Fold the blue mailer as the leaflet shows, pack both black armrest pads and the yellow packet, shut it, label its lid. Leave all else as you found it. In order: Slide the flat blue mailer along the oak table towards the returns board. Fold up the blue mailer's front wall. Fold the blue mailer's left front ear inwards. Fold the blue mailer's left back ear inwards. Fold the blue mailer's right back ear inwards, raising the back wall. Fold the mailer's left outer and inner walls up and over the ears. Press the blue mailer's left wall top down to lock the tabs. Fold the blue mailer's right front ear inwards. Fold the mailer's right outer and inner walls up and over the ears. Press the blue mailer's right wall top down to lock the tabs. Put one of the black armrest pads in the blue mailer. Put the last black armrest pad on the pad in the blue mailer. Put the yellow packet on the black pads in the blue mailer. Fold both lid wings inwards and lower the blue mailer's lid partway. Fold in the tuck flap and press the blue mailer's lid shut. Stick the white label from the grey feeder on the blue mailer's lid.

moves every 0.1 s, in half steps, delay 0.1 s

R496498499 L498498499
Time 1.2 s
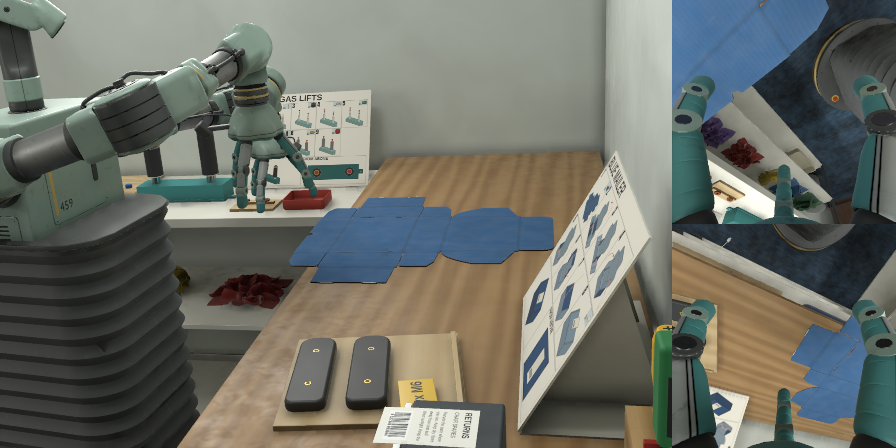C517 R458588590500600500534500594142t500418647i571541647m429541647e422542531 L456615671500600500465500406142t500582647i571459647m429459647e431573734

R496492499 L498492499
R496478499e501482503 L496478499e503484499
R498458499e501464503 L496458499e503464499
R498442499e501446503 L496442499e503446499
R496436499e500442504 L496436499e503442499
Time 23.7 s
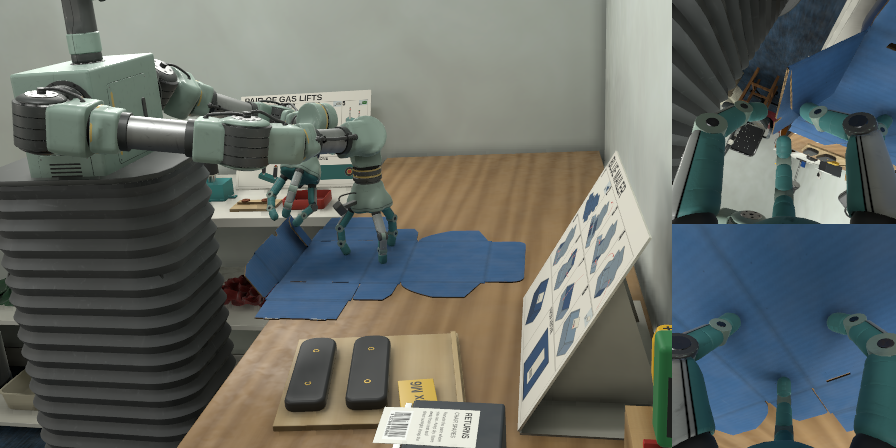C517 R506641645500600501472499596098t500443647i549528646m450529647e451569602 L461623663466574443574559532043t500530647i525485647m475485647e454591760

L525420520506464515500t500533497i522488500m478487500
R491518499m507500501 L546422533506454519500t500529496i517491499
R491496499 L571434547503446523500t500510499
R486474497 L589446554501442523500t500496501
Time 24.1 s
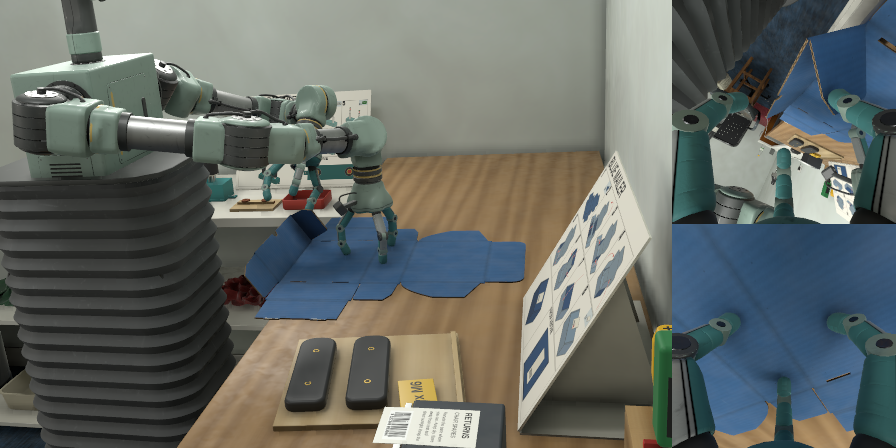C517 R506640645500600501472499596099t500442647i549528647m450529647e451569602 L467611667472573438560564548100t500565644i547473647m453473647e453585765

R466466486t500501500 L604462553498444522500t500491502
R443464471i500500499m500499500 L608478549495448519500
R420478457i499498498m496499499 L614496540492456518500t500497501
R407490452m495500499e481506400 L617510532491462515500
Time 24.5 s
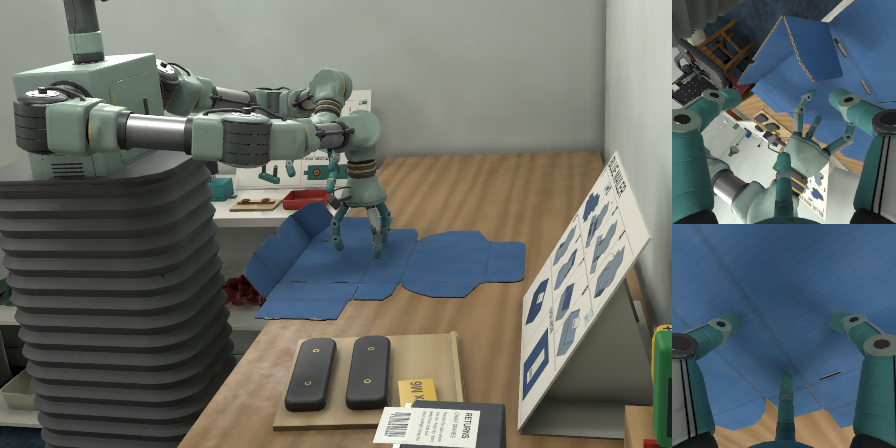C517 R500636642500600500471500596097t500443647i550530648m456529647e450566590 L485605676484569430532571563098t500557646i549472646m451472647e451582769

R403496449m496500499e473514401 L622520528490466513500
R407500452i500499500 L623524527489466511500
R421512459 L623524527489466511500
R438526469 L618528525489468509500
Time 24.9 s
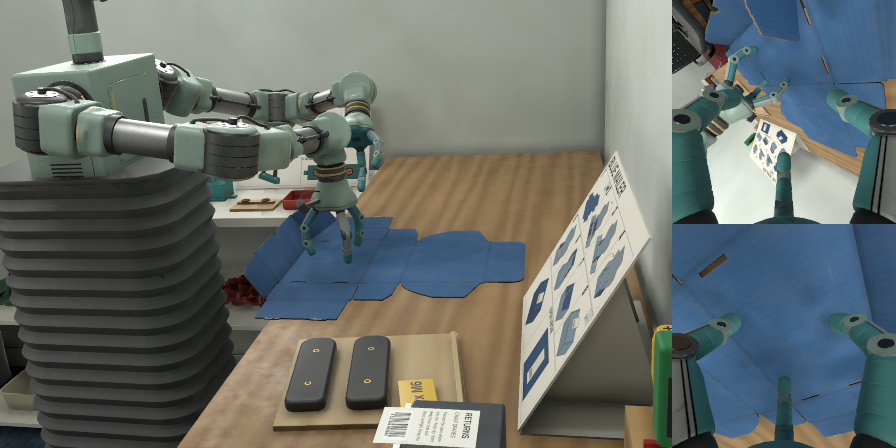C517 R485636634501600500471500596098t500443647i550529646m451528646e445568574 L507608681493564423513577563097t500557647i549472646m451472647e454584765

R462534481 L606542522489472509500
R481532490 L590560515490476506500
R492524497498502496500 L568586507491482504500
R496516500497502493500 L548600500494486500500
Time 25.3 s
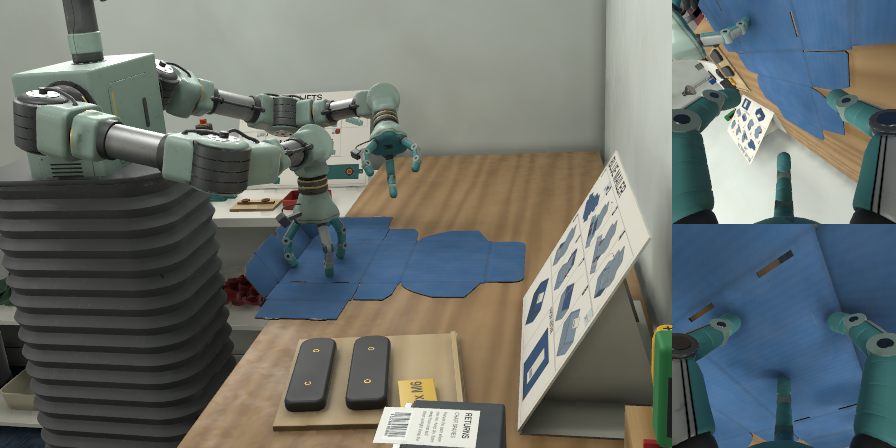C517 R479641631500600500471500596098t500443647i550528646m451528646e443572570 L525616685502558419499581558097t500557647i549472646m451472647e458588757

R495514498497500486500i499501501 L524580497
R495512498494500481500
R495512498493500477500 L501510497499498498500
R495510498492500475500m500500501 L499498498
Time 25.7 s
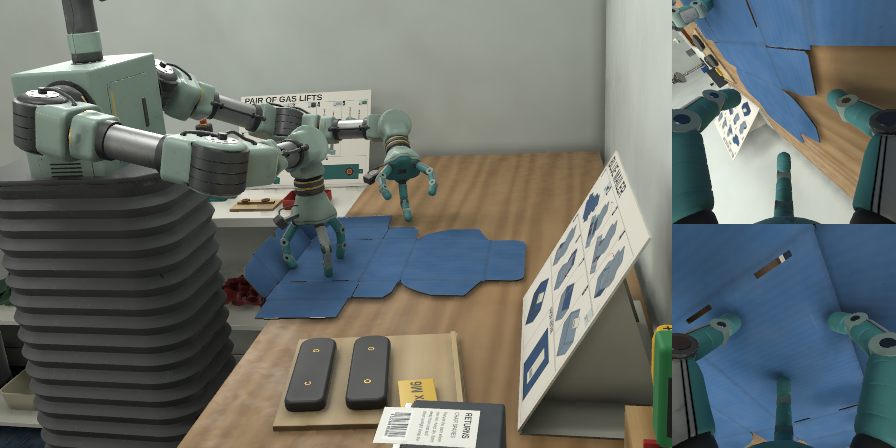C517 R478640631507600499472503596098t500443646i550528645m451528646e443571569 L530629684506556417496583556097t500557647i549472646m451472647e459592752

R495510498492500475500
R495510498493500477500i498502502
R497512497495500483500
Ri498502503m499501501
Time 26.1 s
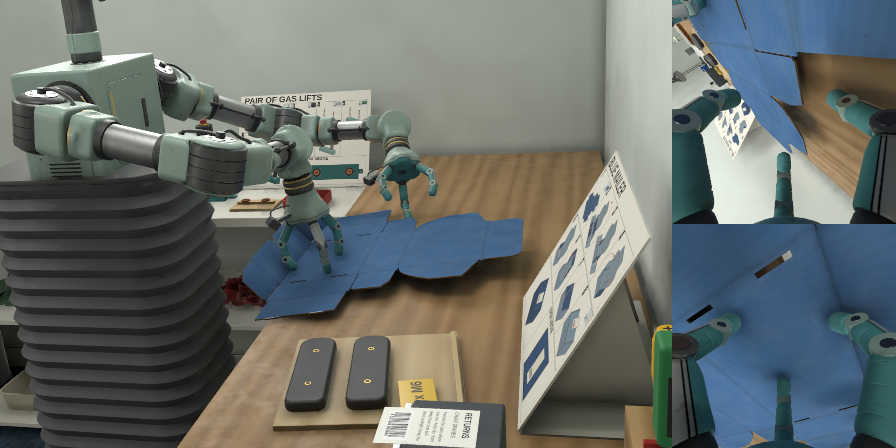C517 R478639631517598497472508596098t500443646i550528645m451528647e443571568 L530629685506556417496583555097t500557647i549472646m451472647e458593752

R501516497
hold
hold
Rm500501500 L493498473
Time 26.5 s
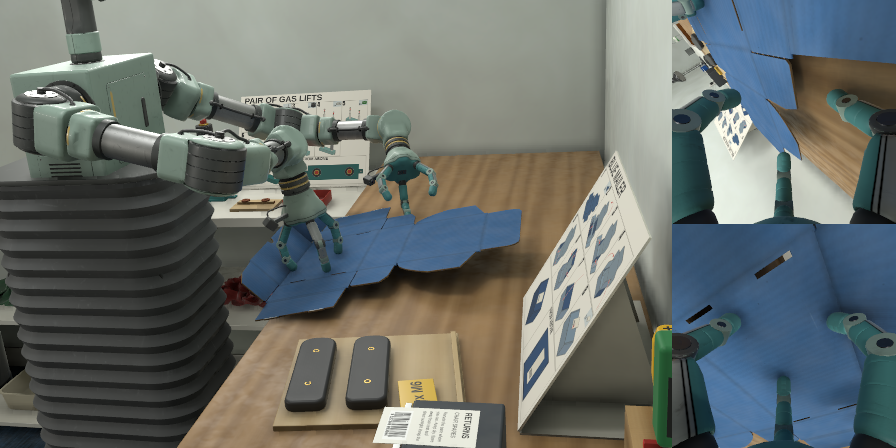C517 R478639631520598496472509596097t500443646i549528646m451528647e442571568 L530629684506556417496583556097t500557647i549472646m451472647e458593752

L490498448
Ri498503502 L483498427
L484494429500500496500
Rm499502500 L476480447495500478500
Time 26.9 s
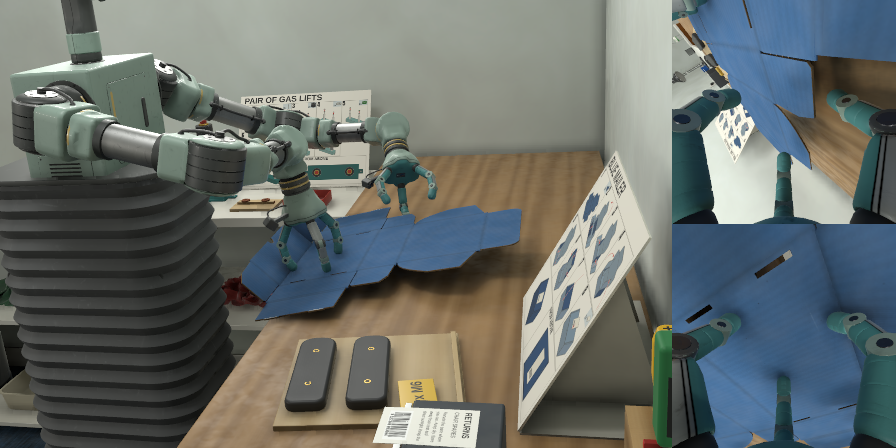C517 R478639631519598497472509596097t500443646i550528647m451528647e442571568 L528628675506556417497583556097t500557647i549472646m451472647e459595750

L470460469492500464500
L471442486493498466500
L475432486
L479434474506498493500
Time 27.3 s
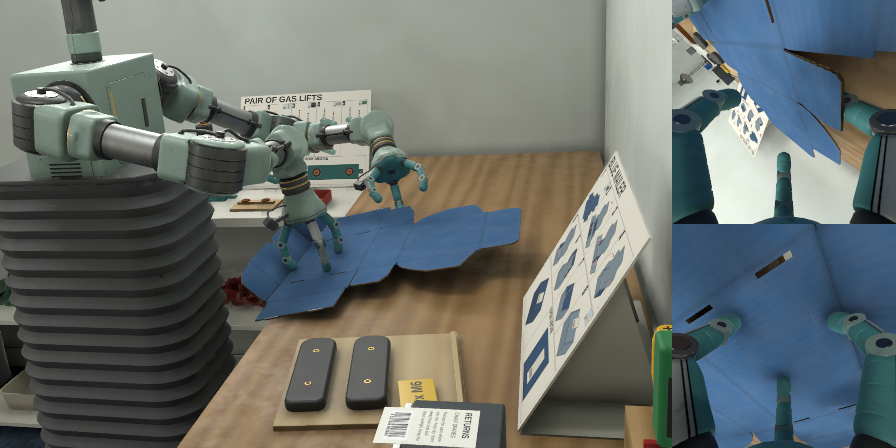C517 R478639631520598496472509596097t500443647i550528647m451528647e442571568 L524622671516551416510584553097t500557647i549472646m451472647e454598754

Ri498504501 L480440461513498499500
L481452447518498501500
Ri497504501 L481462438519498503500
L482478430520496502500
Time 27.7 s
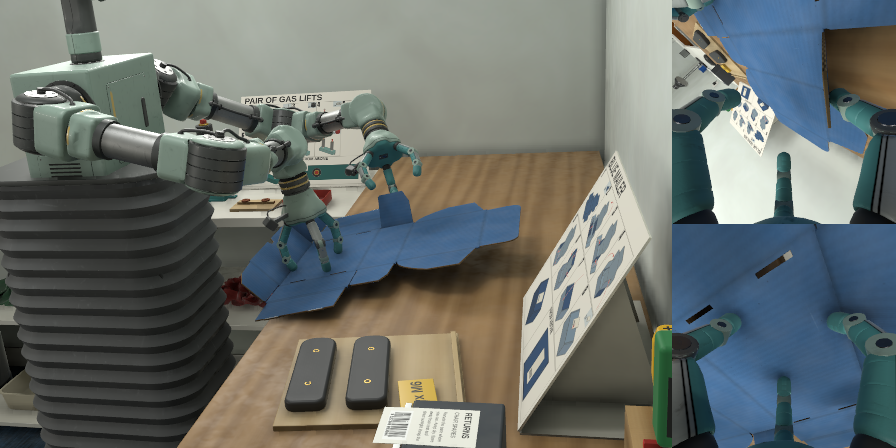C517 R478639631520598496472509596098t500443646i550528647m451528647e442571568 L521612663517558420510580560098t500558647i549472646m451472647e458592754

L483490427520496501500t500498500
L486504428520496501500
Rt500499500 L489516431520496501500t500497500
L493528434520496502500
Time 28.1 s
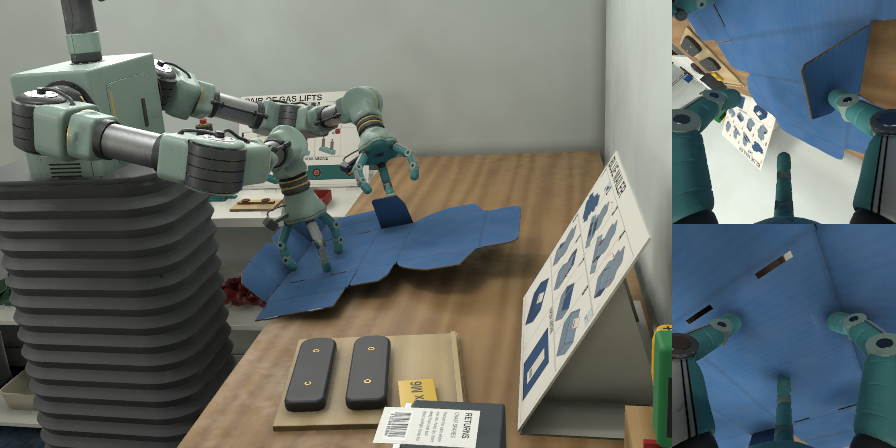C517 R478639631520598496472509596098t500443646i550528647m451528647e442571568 L518612651519567428508572569098t500558646i549472646m451472647e464589746

L494538438522496502500
L500548446522496502500
L501550454522496502500
Rm499501500 L501538471
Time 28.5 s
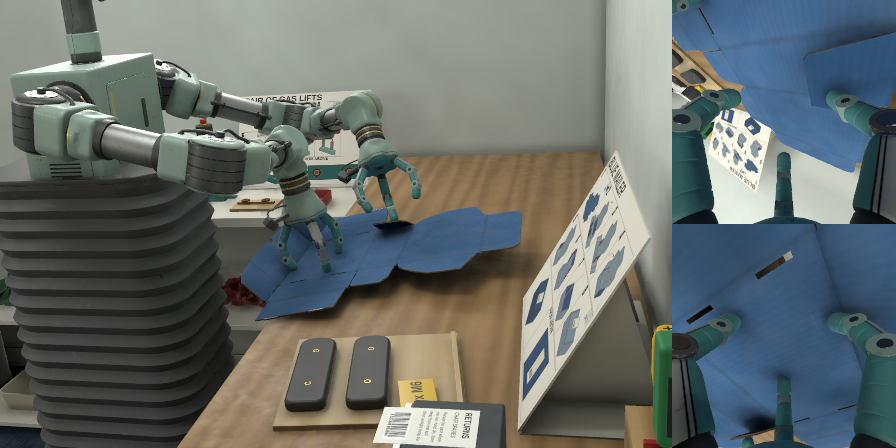C517 R478639631519598496472509596098t500443646i549528646m451529647e442571568 L518620642519576438506562578097t500556647i549472646m451472647e468589736

hold
L501504497
R502516499497502493500
Lt500501500
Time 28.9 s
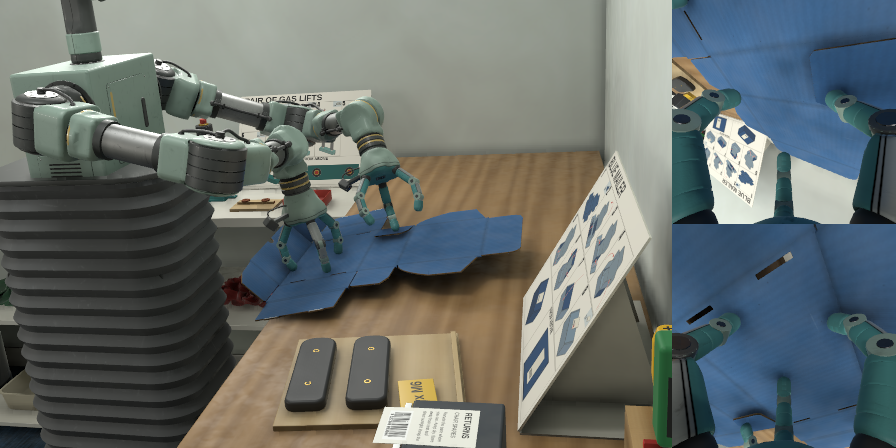C517 R478639631519598496472509596098t500443646i549528646m450529647e442571568 L518623640519578440505560580096t500555647i549472646m451472647e469589733

hold
Rt500503500i496501501m502499500 Lt500502500
R504520498499500503500t500511500i490495500m509495500 L493486505507504506500
R506524498502500514500t500512500i489494500m510494500 L487470510515510516500
R507526497504500524500i488494501m511494500 L480456515520516522500t500502500
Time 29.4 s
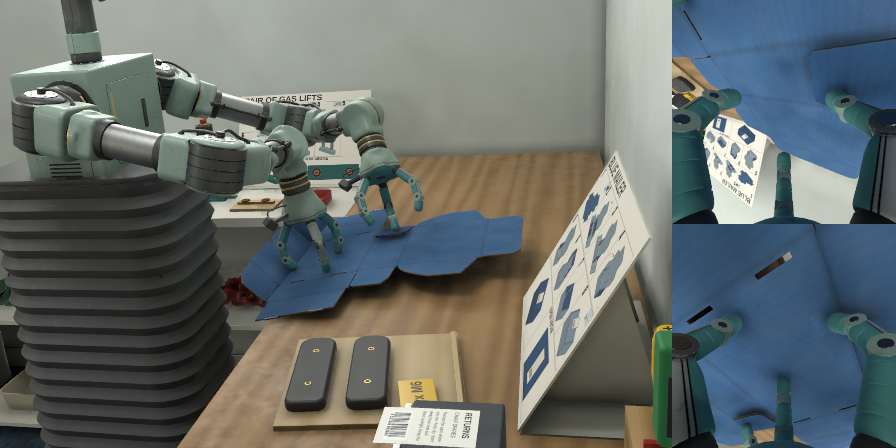C517 R478639631518598496472509596095t500446647i549528646m451528646e443571568 L518623640519578441505559580097t500556647i549472646m451472647e469588733

R510524494506502526500t500510500i488494501m511494500 L478452515521518526500
R509498494504502520500t500510500i488494501m511494500 L471460518525524520500t500500501
R506464493502500510500t500504500m511494500 L460470523531532511500t500499500
R507434486504492498500t500505500i488494501m504497500 L444488527536544498500
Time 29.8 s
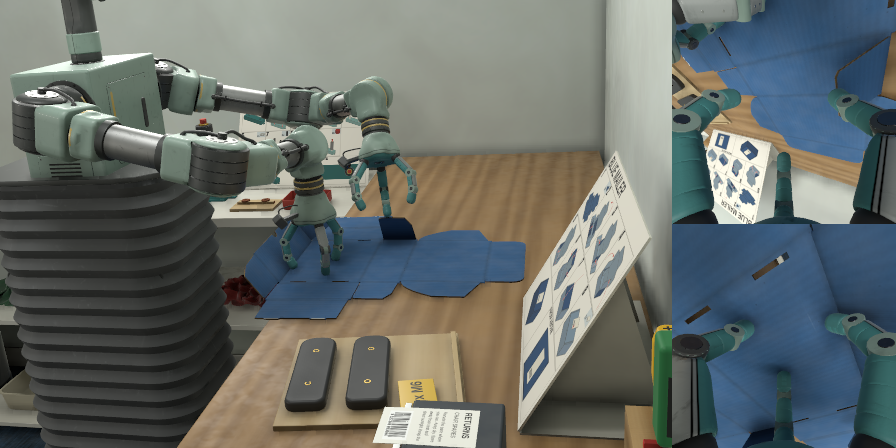C517 R478640631501600500472500596076t500459647i547526646m462522646e443572570 L514616644502587450506550587098t500558647i549472646m451472647e474577730

R509414475510480492500t500501500 L430502529539552490500
R517426448519458484500t500511498i489494498m511493497 L420512532543558484500
R528446421528436473500t500501500i499499500m501499500 L418516531543560483500
R539466400532420463500t500504499i494497499m505497499 L421522530543558483500
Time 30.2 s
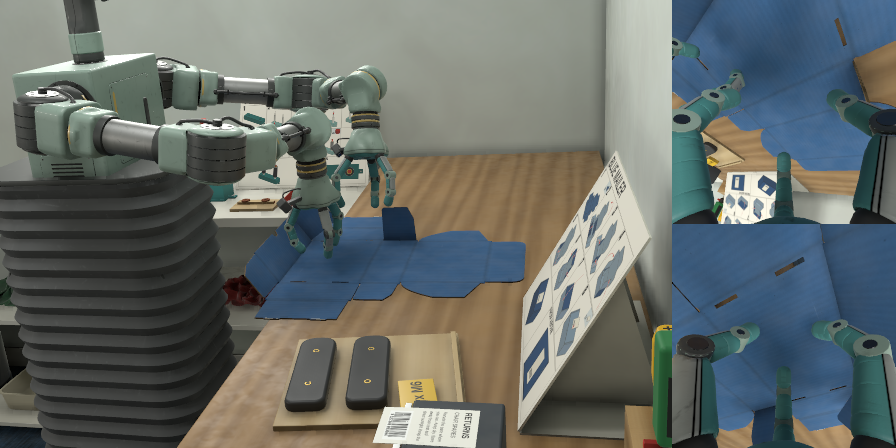C517 R481628626505600507458496590052t500467646i531518646m471516645e439564559 L502616650494597475537526589097t500557647i549472646m451472647e476565729

R546476391534414456500t500496501i501500501m497502502 L424528525539556484500
R547480388529414449500m498502501 L431544517531544487500
R547480388527416444500 L441564509520532492500
R545482393523422439500 L457584500511518495500
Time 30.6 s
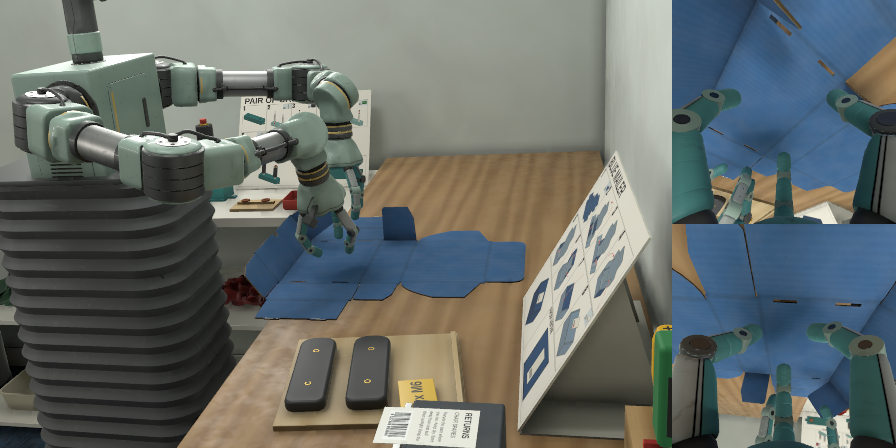C517 R488624610518594529422495563054t500465646i531518646m470517647e427566544 L491621654499600495562504578097t500557647i549472646m451472647e477562726

R543484398519430436500 L469596498504510500500
R540496408518442439500 L482586499
R537508420518456448500 L491568499
R532526435520472459500 L496544502499500498500
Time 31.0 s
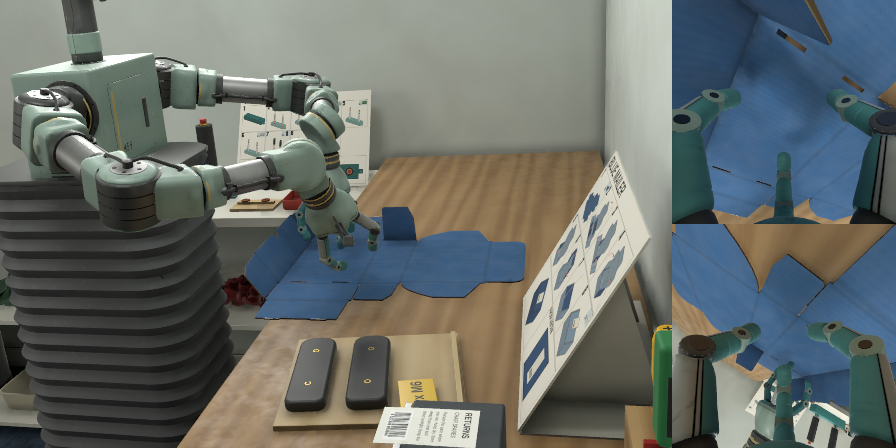C517 R497621593532580551406521526056t500464647i531518647m469518647e414572533 L485636654500600500569500572097t500557647i549472646m451472647e476570724

R527538450522486469500 L498530501498500494500
R522548459523496478500 L495518504498500490500m499500500
R522552465523500482500 L495514504498500484500
R517542474517500489500 L495512504496500480500i500499502
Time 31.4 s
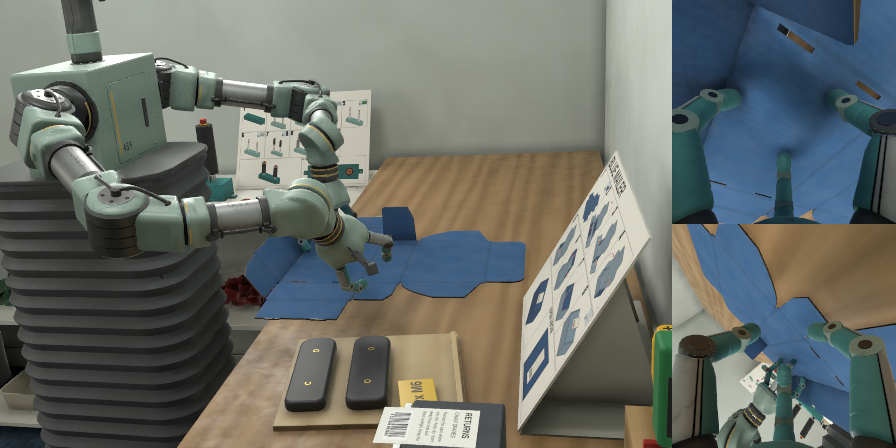C517 R502628583540563566410538519056t500464647i531518647m469518647e409584534 L485641654503600499569499572097t500556647i549472645m452472646e476573724

R512524487510500494500 L496510506497500476500m499499500
L496510506496500474500i500499503
L494510507496500474500i499499503m498498500
L496512506495500478500i499499503
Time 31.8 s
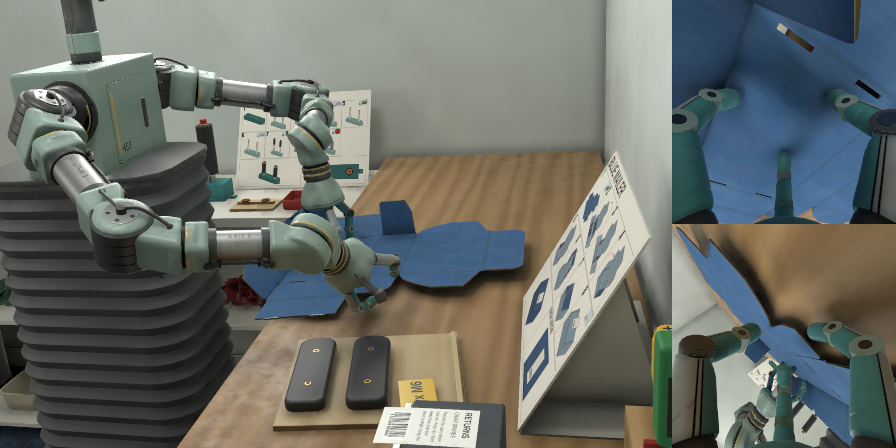C517 R504632580543557570411541521056t500464647i531518647m469518647e410587536 L485640654512599497569494572097t500556647i550472645m452472646e475573726

Li499499503m497498501
hold
hold
hold
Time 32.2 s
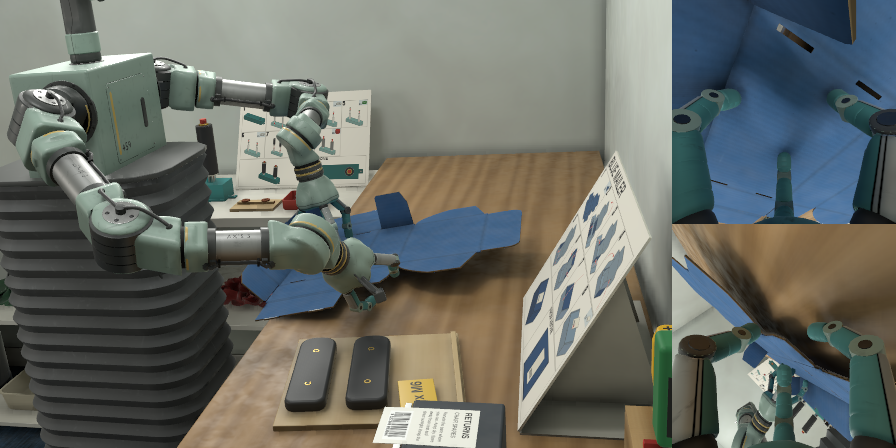C517 R504632580543557570411541521056t500464647i531518647m469518647e410587536 L484639654519598494569491572097t500556647i549472646m451472647e475573727

Li500498503
hold
R502500504
Li500498502
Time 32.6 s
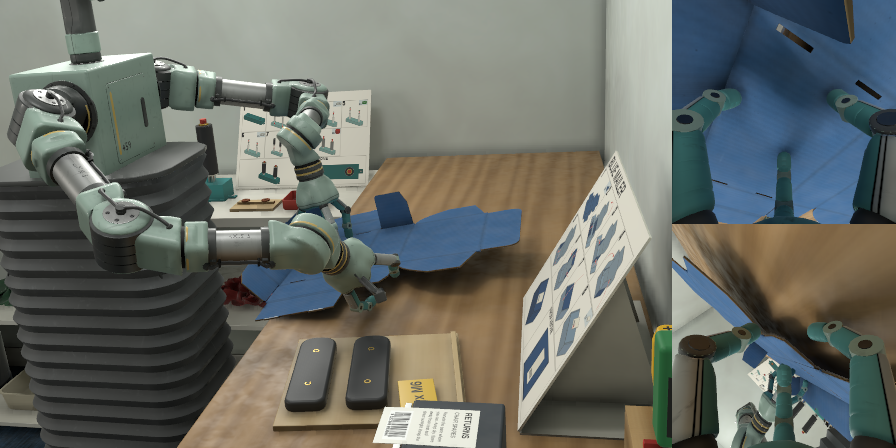C517 R504632580543557570411541521056t500464647i531518647m469518647e410587536 L484639654519598494569491572096t500556647i549472647m452472647e475573727

R502500504 Lm496497500
Li500498501
hold
hold
R506498526t500506500i495497500m505497500
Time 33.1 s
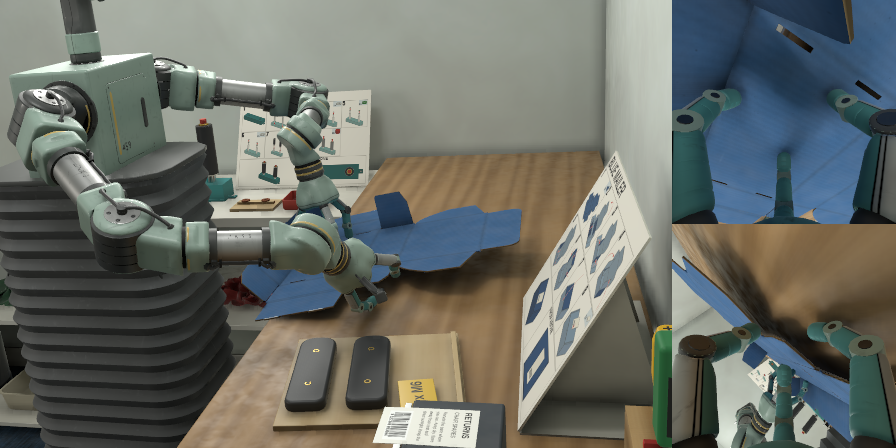C517 R505632580543557570411541521056t500464647i531518647m469518647e410588536 L484639654519598494569491572097t500556647i549472647m451472647e475573727

R513498549t500512500i489494500m510494500 Li500498501
R518498570t500512500m510494500
R520498570t500512500i489494500m511494500
R514500561497498499500t500508500i492496500m508495500 L501520502501498497500
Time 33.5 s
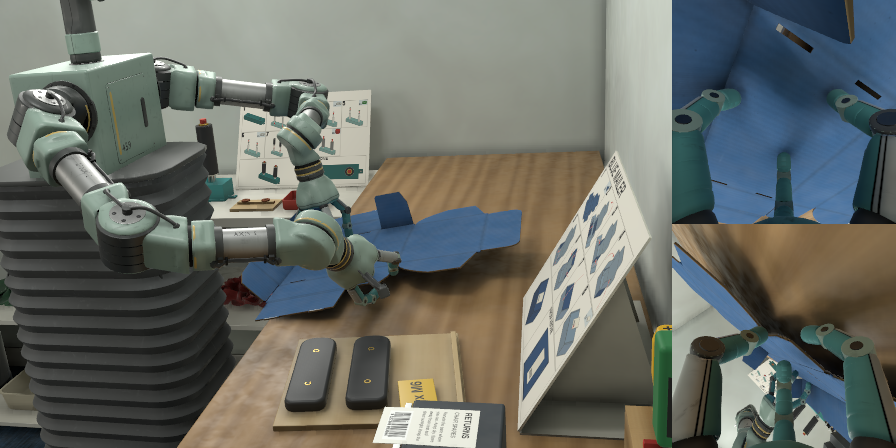C517 R507632588543557570411541521034t500476647i522513647m478513647e413589539 L484639654519598494569491572097t500556647i549471646m451471647e475573727

R510502541496496495500t500508497i490494496m510494496 L503522501503498503500
R503502523495494493500t500503500i497498500m503498500 L503522501503500507500
R499502507494494491500t500505498i492496497m507496497 L503522501504500509500
R496502500493492492500t500513494i482490490m516491491 L503524501504500509500
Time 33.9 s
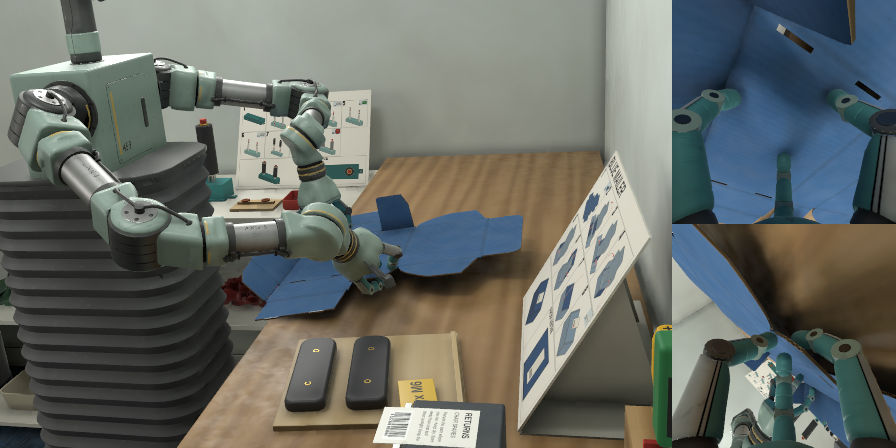C517 R509633594543558570412543519017t500484645i516508646m487508645e415589541 L484639654515599495569493572097t500556647i549472646m451471647e475573727

R492504497493492492500t500521488i472484480m526485481 L503524501504498509500
R494502496492492490500t500514492i480489485m517490487 L501524502504500509500m496498500
R493502494492494490500t500507497i486493491m508496495 L501524502505500511500t500501500
R494502491492494490500t500500501i493498497m501500500 L502524504505500511500
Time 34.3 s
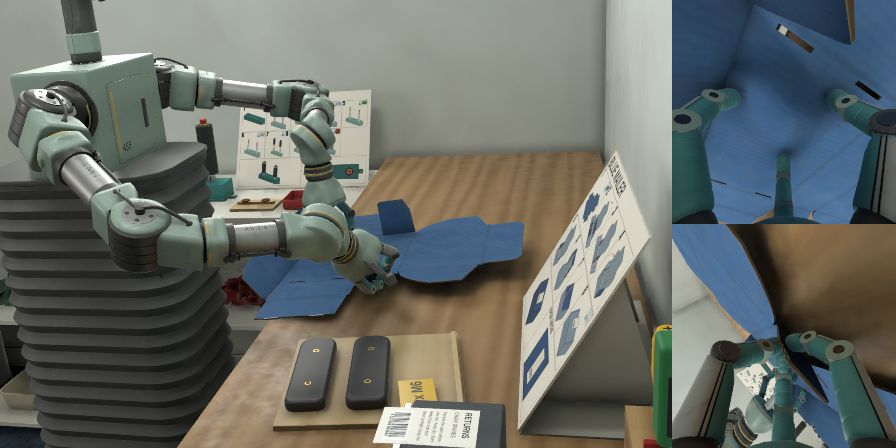C517 R508634595542558569413549512000t500492642i510505644m495502641e414590541 L485640654506600497569498572097t500556646i550472646m451471647e476573725

R494502491493494492500i494498498m501500501 L502524504505498511500
Rt500500501i495498498m500501501
R496496495497496497500t500499500i497498498m498501501
Rt500497501i500500499m496503502 L497520503m495500500
